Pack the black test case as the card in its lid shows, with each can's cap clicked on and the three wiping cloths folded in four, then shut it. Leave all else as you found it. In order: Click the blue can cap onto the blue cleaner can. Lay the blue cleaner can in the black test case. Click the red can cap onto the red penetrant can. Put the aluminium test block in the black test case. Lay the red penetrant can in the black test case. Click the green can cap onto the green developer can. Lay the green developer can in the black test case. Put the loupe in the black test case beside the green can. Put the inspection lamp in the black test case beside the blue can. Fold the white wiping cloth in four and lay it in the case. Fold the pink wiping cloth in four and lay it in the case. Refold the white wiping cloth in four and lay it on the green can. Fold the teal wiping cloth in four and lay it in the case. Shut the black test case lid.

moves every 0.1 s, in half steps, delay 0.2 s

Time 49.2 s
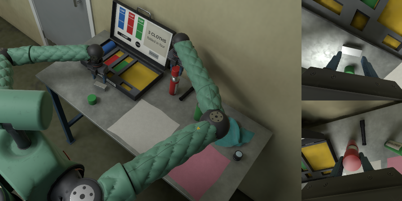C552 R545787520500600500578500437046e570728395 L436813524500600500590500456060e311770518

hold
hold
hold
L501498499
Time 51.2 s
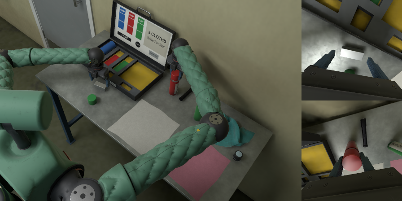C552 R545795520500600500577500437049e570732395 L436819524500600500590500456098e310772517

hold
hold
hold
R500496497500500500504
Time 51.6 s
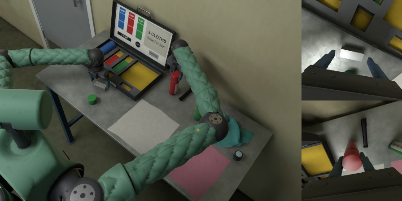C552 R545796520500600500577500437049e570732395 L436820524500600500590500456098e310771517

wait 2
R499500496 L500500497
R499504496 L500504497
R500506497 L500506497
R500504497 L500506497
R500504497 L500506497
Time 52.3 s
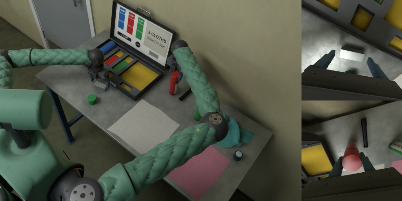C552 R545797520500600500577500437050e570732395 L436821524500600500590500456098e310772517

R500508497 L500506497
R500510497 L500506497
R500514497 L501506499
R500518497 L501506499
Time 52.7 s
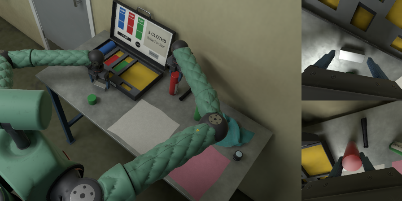C552 R545797520500600500577500437050e569733395 L436823524500600500590500456098e310772517

R500520497 L501506499
R500524497 L501506499
R501524499 L501504499
R501526499
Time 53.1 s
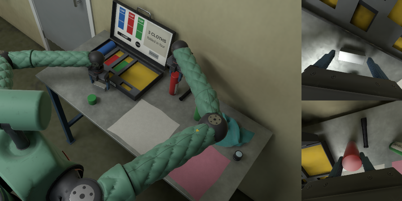C552 R545798520500600500577500437050e569733396 L436825524500600500590500456098e311773517

hold
hold
R500520497 L501498499500500500493
R500514497
R500508497 L500496497500500500493
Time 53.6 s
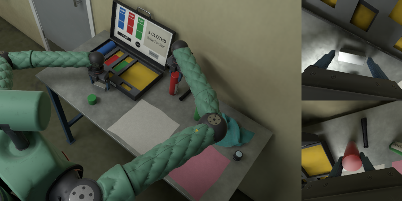C552 R545798520500600499577500437050e569733396 L436825524500600500590500456098e311774517

R500502497
R499496496 L499494499500500500493
R499490496
R499484496 L499496496500500500493
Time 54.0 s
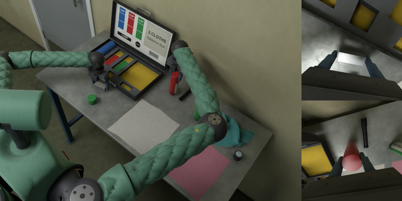C552 R545797521500600499577499437050e569733396 L436825524500600500590500456078e310773517

R499478496
R499478496 L499496496500500500493
R499482496
R500488497
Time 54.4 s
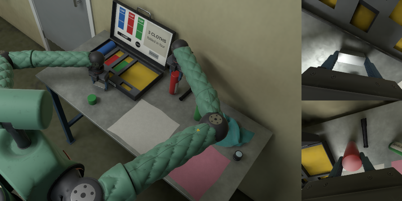C552 R545795520500600500577500437050e570732395 L436825524500600500590500456076e310773516

L500496497500500500504
hold
hold
hold
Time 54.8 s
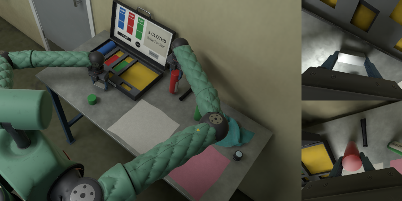C552 R545794520500600500577500437050e570731395 L436825524500600500590500456076e310773516

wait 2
L500484497
L500472497
Re488502514 L503456497
L504444496e517492512
L516436496
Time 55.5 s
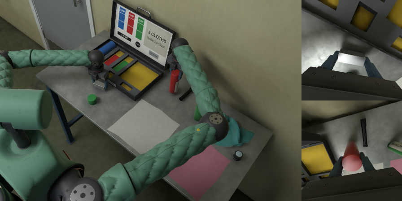C552 R545794520500600500577500437050e570731395 L436821524500600500590500456076e310773517

R500490497 L534434498500504500500
L554462496501510501500
L569474498503514500500
L575488498501514499500
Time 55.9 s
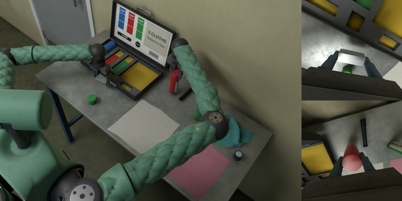C552 R545794520500600500577500437050e570730395 L443810524499600500588500453076e318771521

L574492497500512500500
L575492495500512500500
L577492494501514499500
L575500495501516499500
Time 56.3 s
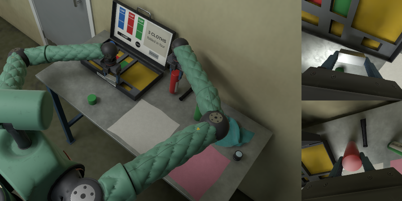C552 R545794520500600499577500437050e570730395 L459808524499600500584501445076e334774524

L571506496500514500500
L554520499500510500500e562512505
L531534498
L511536498
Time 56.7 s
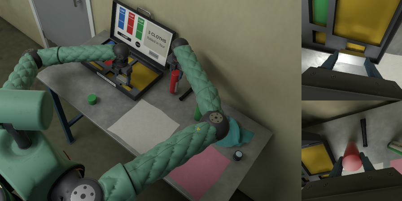C552 R545794520500600500577500437050e569730395 L473811524499600500578501437076e349777526

L502524496
L500510497
L500500497
hold
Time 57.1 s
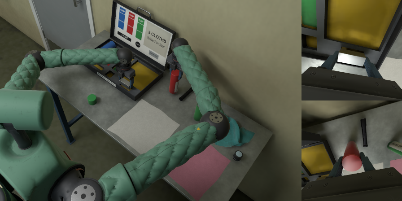C552 R545794520500600500577500437050e570729395 L474817524500600500578500437076e349779525

hold
hold
hold
L500500497
L500504497
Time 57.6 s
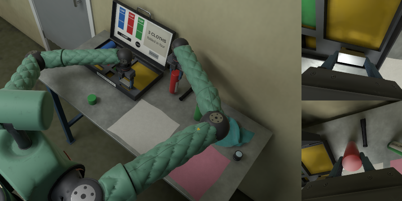C552 R545794520500600500577500437050e570730395 L475817524500600500578500437076e349779525

L500508497
L501510499
L501514499
L500514497
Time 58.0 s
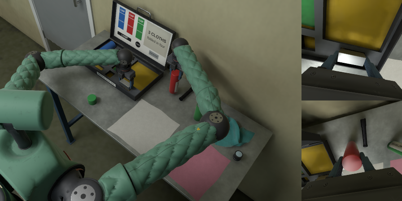C552 R545794520500600500577500437050e570730395 L475819524500600500578500437076e349780525

L500510497
L500504497
L500500497
hold
